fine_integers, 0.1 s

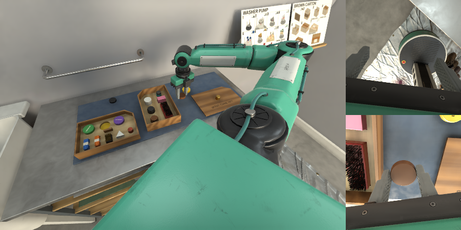R 402 -506 97, 0 0 -100, -25 -97 0, 42. L 447 306 345, 0 0 -100, 0 -100 0, 110. Base. Head -50 50. Camera 90 -69 566, 42 -48 -77, -76 -64 -1
40185,-50563,9744,31126,-3880,-1,4196,44697,30645,34471,-31394,-13,-33,11000,0,0,0,-8700,8747

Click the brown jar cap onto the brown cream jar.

41096,-45359,9745,31170,-3865,-20,2953,44694,30635,34473,-31406,-10,-35,11000,-6,-15,3,-8696,8746
